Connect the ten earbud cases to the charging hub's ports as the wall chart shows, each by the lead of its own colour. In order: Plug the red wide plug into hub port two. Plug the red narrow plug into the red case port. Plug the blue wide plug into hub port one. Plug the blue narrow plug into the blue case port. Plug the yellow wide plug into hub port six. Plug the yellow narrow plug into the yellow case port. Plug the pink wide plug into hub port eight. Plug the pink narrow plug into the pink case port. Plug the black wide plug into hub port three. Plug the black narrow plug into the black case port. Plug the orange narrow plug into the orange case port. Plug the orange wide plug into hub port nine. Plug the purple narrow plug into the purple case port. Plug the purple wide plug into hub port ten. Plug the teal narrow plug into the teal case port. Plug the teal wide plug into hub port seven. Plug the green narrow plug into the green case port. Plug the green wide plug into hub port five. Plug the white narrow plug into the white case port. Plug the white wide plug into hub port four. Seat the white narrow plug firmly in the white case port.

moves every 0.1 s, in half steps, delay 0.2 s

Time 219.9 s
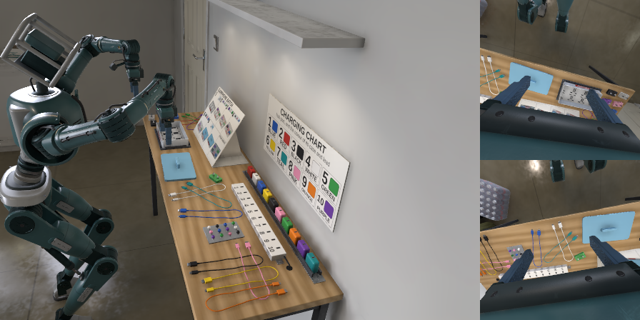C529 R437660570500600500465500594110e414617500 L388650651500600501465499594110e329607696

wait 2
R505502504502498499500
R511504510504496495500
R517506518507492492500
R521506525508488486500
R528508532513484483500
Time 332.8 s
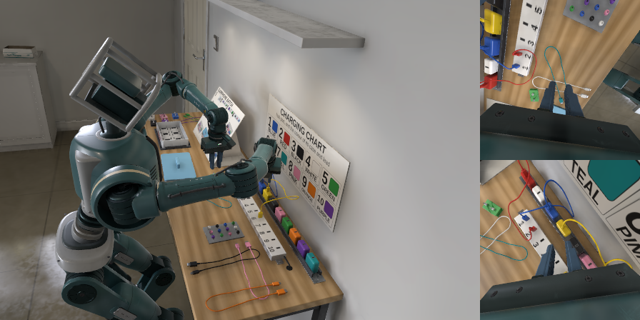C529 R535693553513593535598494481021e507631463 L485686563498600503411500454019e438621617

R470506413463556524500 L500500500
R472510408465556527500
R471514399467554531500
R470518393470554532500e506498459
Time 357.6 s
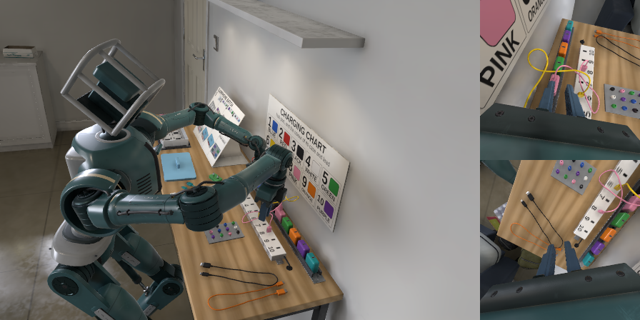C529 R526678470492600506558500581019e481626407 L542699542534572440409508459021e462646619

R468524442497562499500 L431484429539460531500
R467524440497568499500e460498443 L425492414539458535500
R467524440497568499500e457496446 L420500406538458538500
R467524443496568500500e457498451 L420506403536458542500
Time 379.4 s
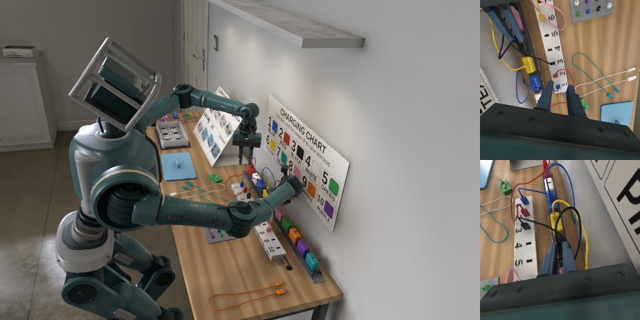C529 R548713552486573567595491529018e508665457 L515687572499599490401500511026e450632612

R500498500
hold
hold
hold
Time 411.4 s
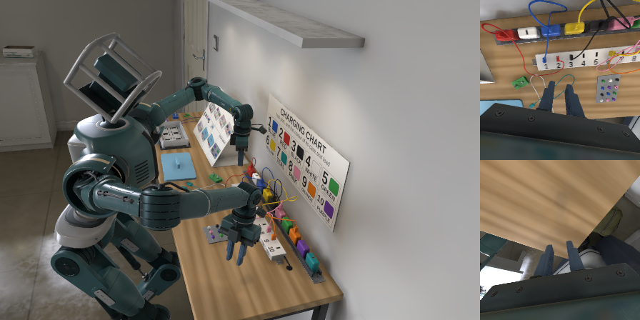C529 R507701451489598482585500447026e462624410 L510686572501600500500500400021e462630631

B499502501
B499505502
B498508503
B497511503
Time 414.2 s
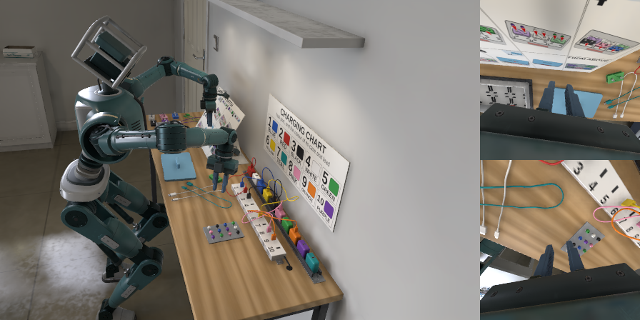C529 R490701549492598480593500464026e454624501 L470686669501600500519500402021e412630717

B487541515
B488540514
B488539514
B488537513
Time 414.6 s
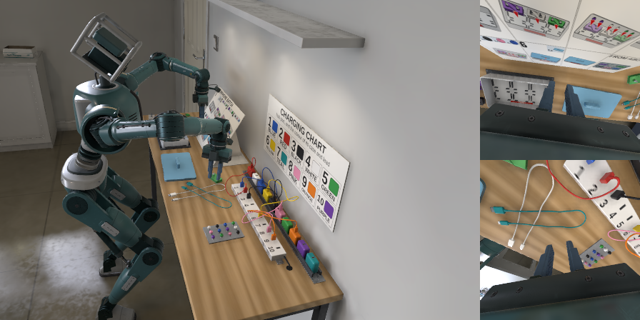C529 R484701570493598480595500469026e450624520 L459686689501600500523500403021e399630735

B488536513
B489535513
B490534512
B490532511
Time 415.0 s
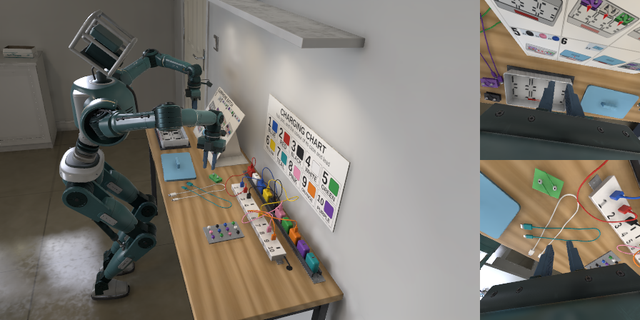C529 R478701589494598479596500472026e446624538 L448686707501600500527500404021e386630750

B491530511
B491528510
B492527509
B492525509
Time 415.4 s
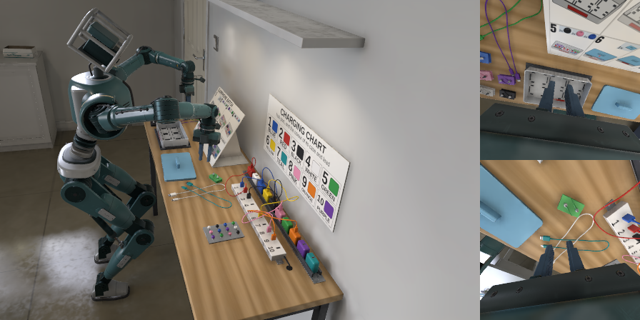C529 R472701604495598479597500475026e442624552 L439686721501600500530500405021e376630763

B493522508
B494520507
B495518506
B496515506
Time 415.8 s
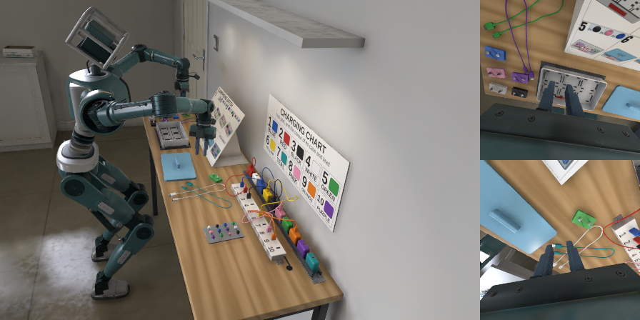C529 R467701615495598479597500478026e438624563 L431686732501600500532500405021e367630772

B496512505
B497510504
B498508502
B499505501
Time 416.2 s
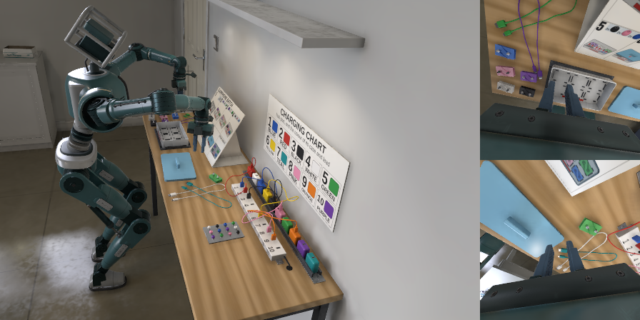C529 R464701622495598479598500479026e436624569 L427686738501600500534500406021e362630777

hold
hold
L484518521498494508497
L469540546492486518497
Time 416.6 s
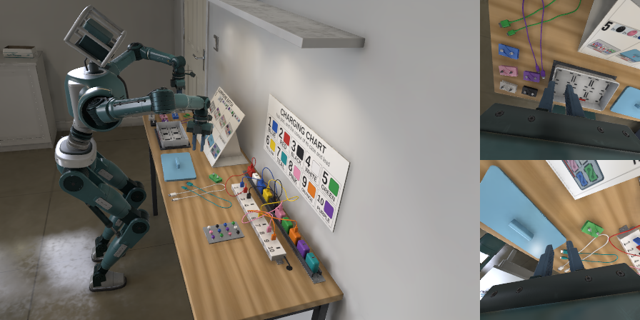C529 R464701623495598479598500479026e436624570 L426686739501600500534500406021e361630778

R498500501 L459562561484472532500
L459574561479464543500
L463584552473460546500
L471588542471460542500
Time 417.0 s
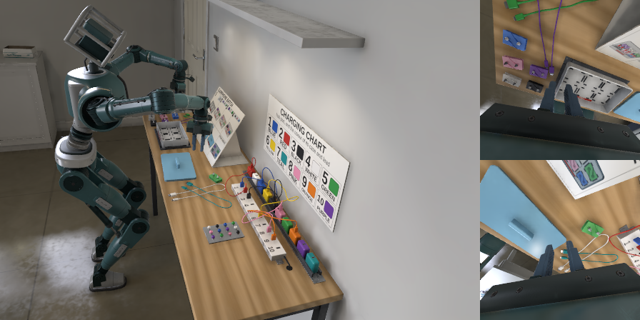C529 R464701623495598479598500479026e436624570 L419697750481597488550499413018e359636780

L482584529477468532500
L491574517484480521500
L497548506492490510500
L500522500
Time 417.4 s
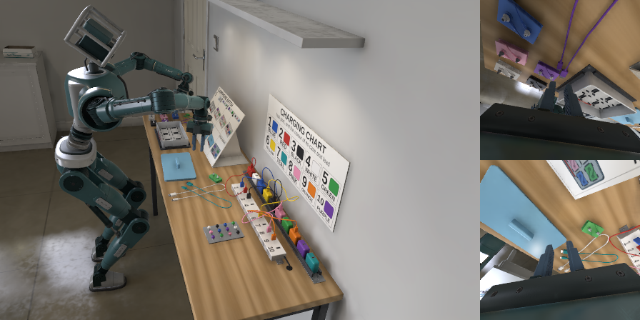C529 R464701623495598479598500479026e436624570 L414715756463586466568500427018e363646780

hold
L500502500
hold
hold
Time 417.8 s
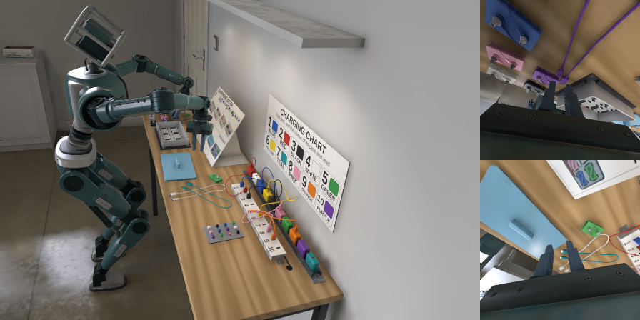C529 R464701623495598479598500479026e436624570 L414718756463586464570500428018e363647780

L495510499488502512500
L490522499477504525500
L490530499476504526500
L491530501480502521500
L493528500488502512500
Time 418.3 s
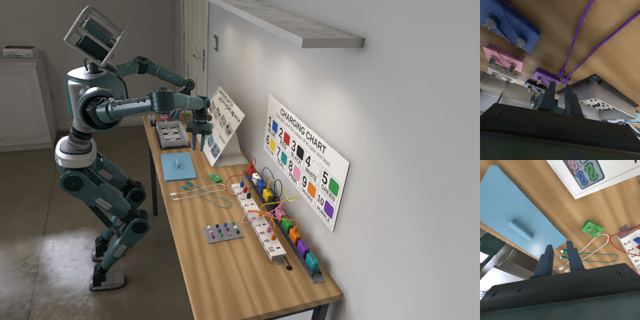C529 R464701623495598479598500479026e436624570 L413721756453577457568500427018e370652777

L497526499496502505500e519514489
L500520500e510506494
L500516500e507502496
L498516501e502506499
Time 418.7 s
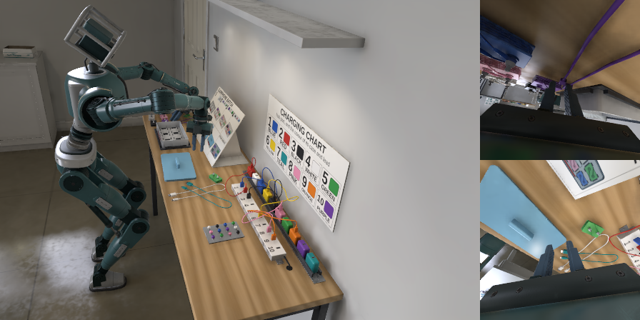C529 R464701623495598479598500479026e436624570 L412726756447570451567500426018e374656774

L500504500500500500500e500504500
Le500502500
hold
L500504500502500499482
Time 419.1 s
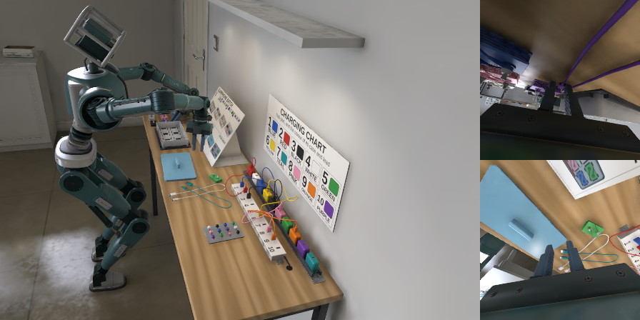C529 R464701623495598479598500479026e436624570 L412727756447569452567500426018e374657774

L500502500
L502500499
L500500500
hold
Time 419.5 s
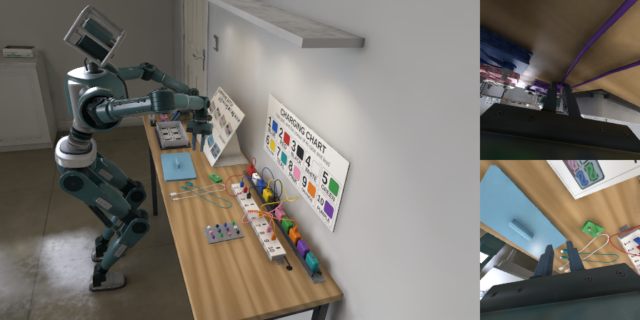C529 R464701623495598479598500479026e436624570 L412727756447570452567500426011e374656774

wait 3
R478488501 L501468502
R451476503502500499500 L502434503502502496500
R425464507503500498500 L505400509512516484500
R410460509504500500500 L507386512521530472500
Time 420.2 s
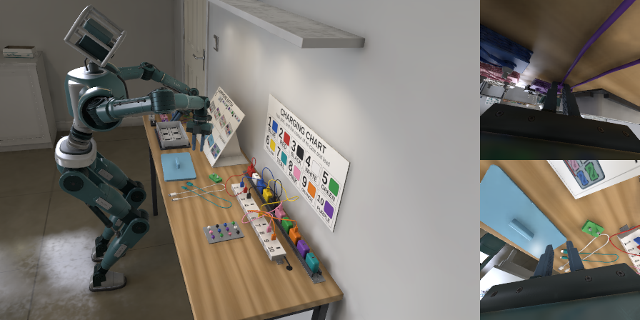C529 R461699624495598479598500479026e435622568 L412723756447570452567500426011e372653775

R405456507504500500500 L509382516526540462500
R406458506504500500500e474472478 L508388518527542459500
R418462506504500500500 L510390522523544456500e443442513
R436472505 L512396521519544454500e442452511
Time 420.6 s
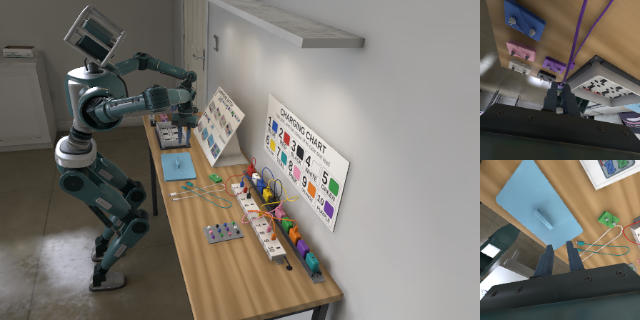C529 R442691625497598482598500479026e429617563 L414700759457587475549499413011e362638779

R464484502 L513400522516542451500
R487494501 L513400522512542449500
L514400524507544449500
L515402521503544450500
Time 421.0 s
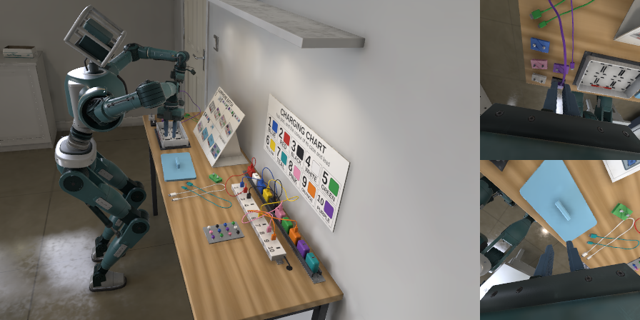C529 R431686626497599484598499479026e427614562 L416678764485599497520500402011e349631782

L514402520499542450500
L512398521496542449500
L511396519491542449500
L513392518487544450500
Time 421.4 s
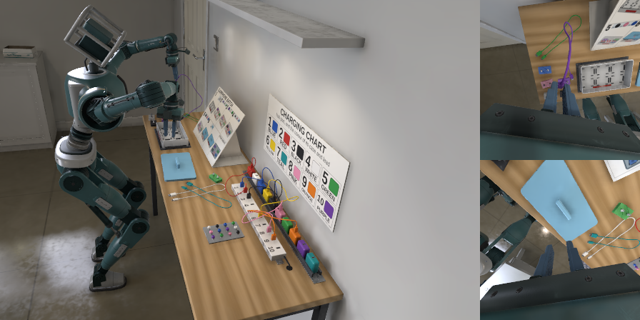C529 R431686626497599484598500479026e427614562 L419658768522598497488500401011e338632784

L515386517482544450500e477498500
L513382514481542451500e492488498
L512372512478540455500
L511366510476540459500
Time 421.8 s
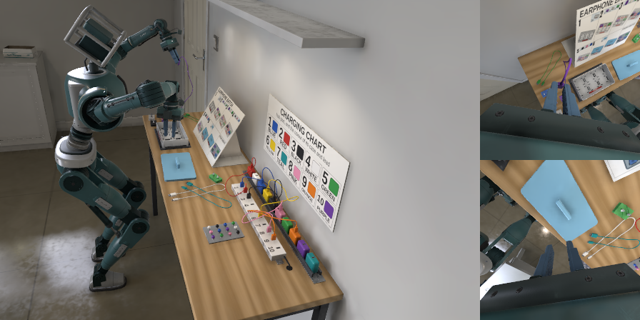C529 R431686626497599484598500479026e427614562 L422634772550583476458500409011e333632784

L510366506476534467500
L506370503481526476500
L504388500490514487500
L503416498
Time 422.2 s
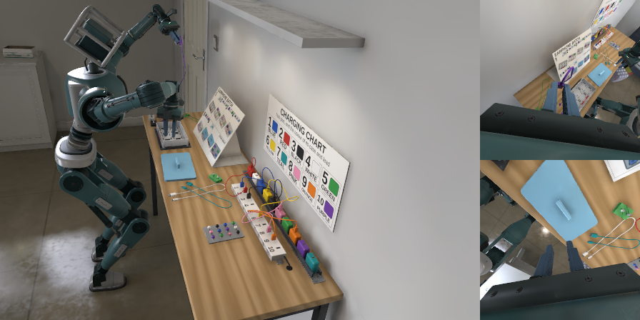C529 R431686626497599484598500479026e427615562 L424606774560561449436500424011e342624781

L502450499500500500500
L500478500
hold
hold
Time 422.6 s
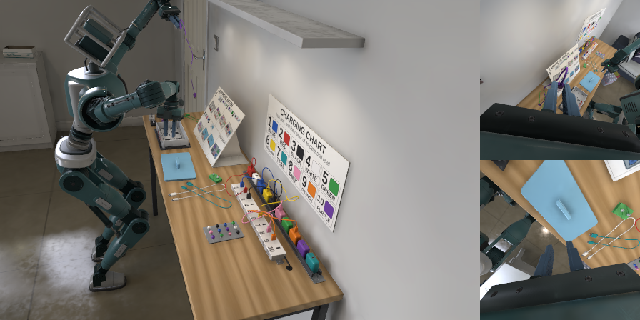C529 R431686626497599484598500479026e427615562 L424591774560558445432500426011e349615776

hold
hold
hold
hold
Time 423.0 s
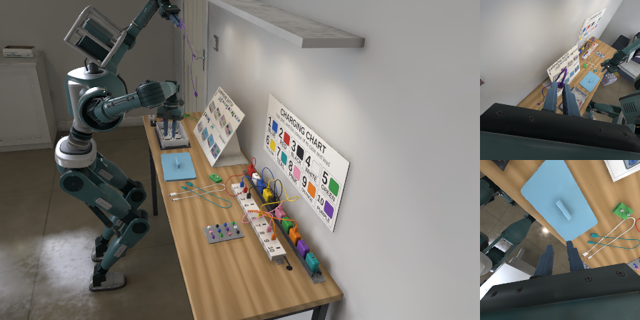C529 R431686626497599484598500479026e427615562 L424591774561558445433500426011e349615776

hold
hold
hold
hold
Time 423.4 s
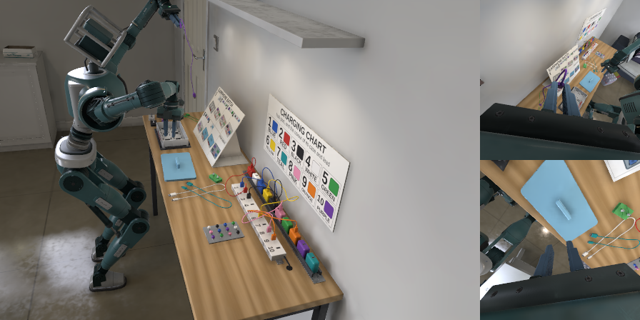C529 R431686626497599484598500479026e427615562 L424591774561558445433500426011e349615776

hold
hold
hold
hold
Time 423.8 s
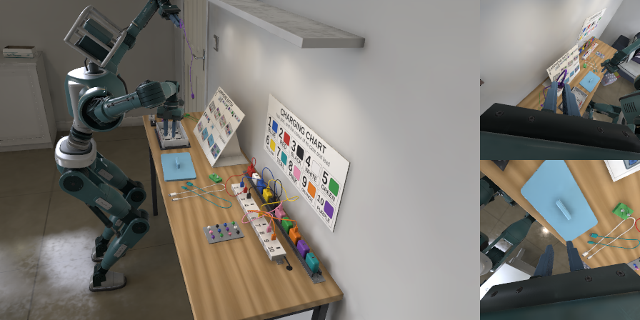C529 R431686626497599484598500479026e427615562 L424591774561558445433500426011e349615776

hold
hold
hold
hold
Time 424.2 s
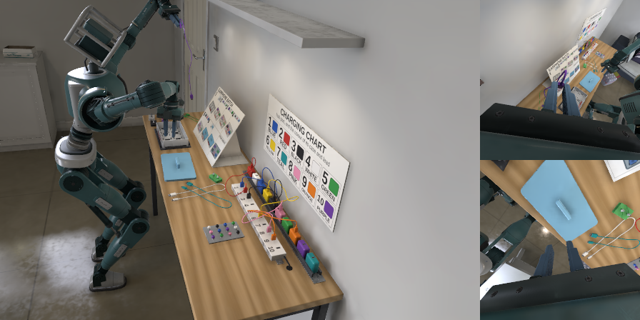C529 R431686626497599484598500479026e427615562 L424591774561558445433500426011e349615776

hold
hold
hold
hold
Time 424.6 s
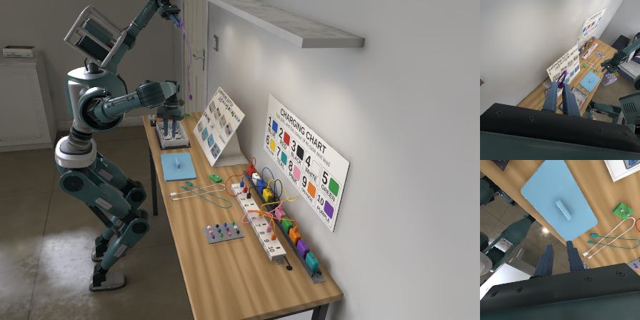C529 R431686626497599484598500479026e427615562 L424591774561558445433500426011e349615776

hold
hold
B500500499
B499496492
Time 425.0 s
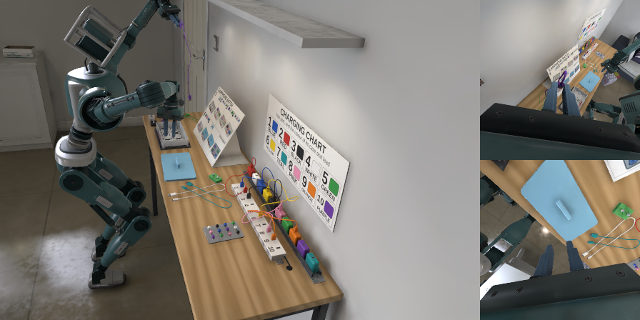C529 R431686626497599484598500479026e427615562 L424591774561558445433500426011e349615776

B497489479
B494481464
B492474451
B491469443
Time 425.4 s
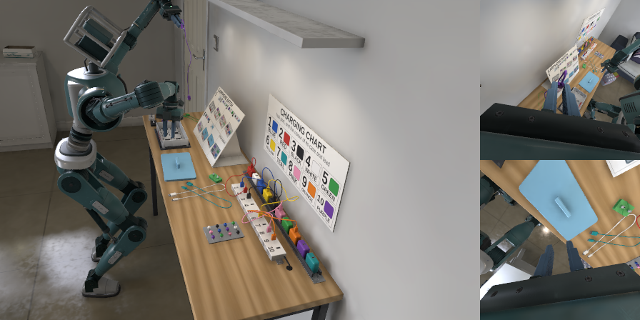C529 R430686620496599484597500476026e422615553 L429591768558557443430500429011e356615771

B490467439
B490468440
B491471444
B493476453
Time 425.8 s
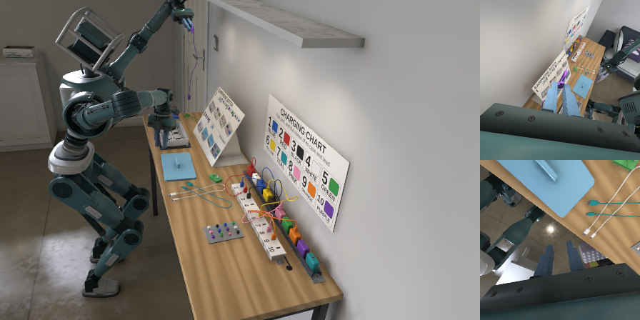C529 R424686592493599485592500460026e404615526 L447591738548558434419500441011e376615753

B495483466
B497491482
hold
hold
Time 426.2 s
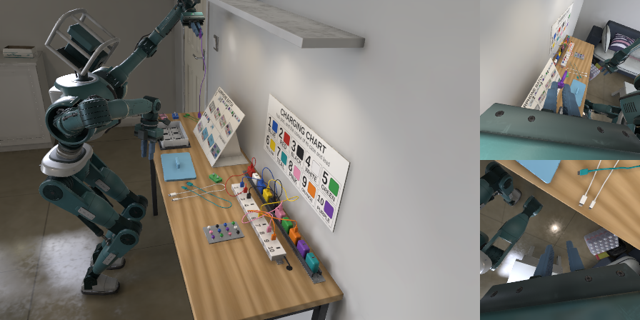C529 R416686572492599486586500449026e391615512 L457591713539558429412500452011e387615740

hold
hold
hold
hold
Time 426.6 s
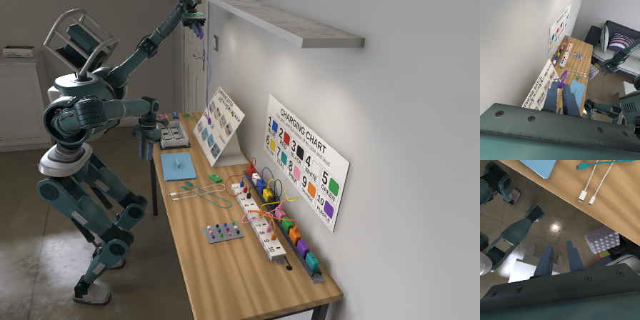C529 R416686572492599486586500449026e391615512 L457591714539558428412500452011e387615740

hold
hold
hold
hold
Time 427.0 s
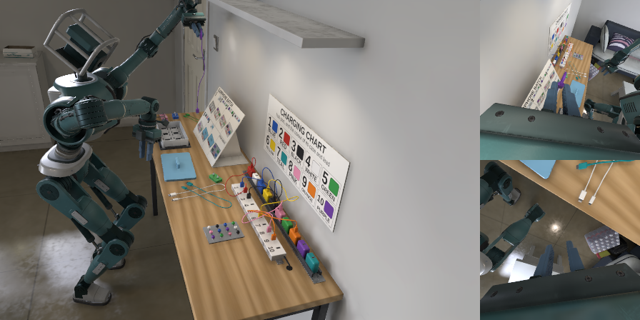C529 R416686572492599486586500449026e391615512 L457591714539558428412500452011e387615740

hold
hold
hold
hold
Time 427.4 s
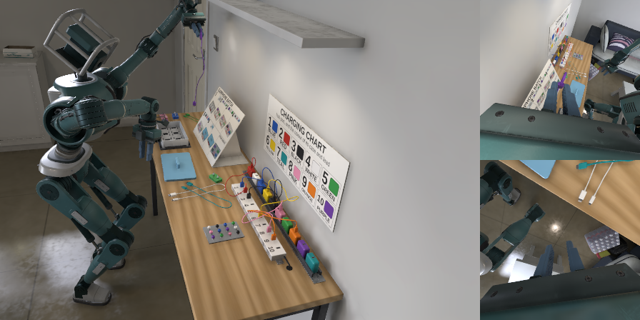C529 R416686572492599486586500449026e391615512 L457591714539558428412500452011e387615740

hold
hold
hold
hold
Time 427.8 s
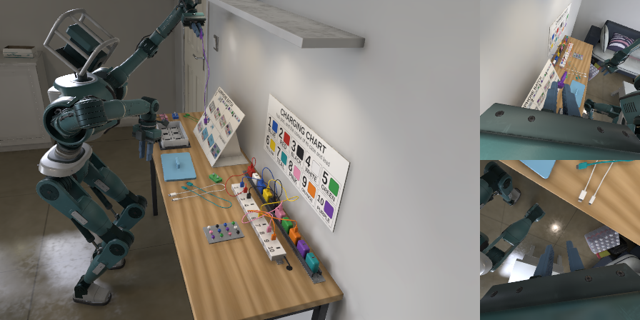C529 R416686572492599486586500449026e391615512 L457591714539558428412500452011e387615740

hold
hold
hold
hold
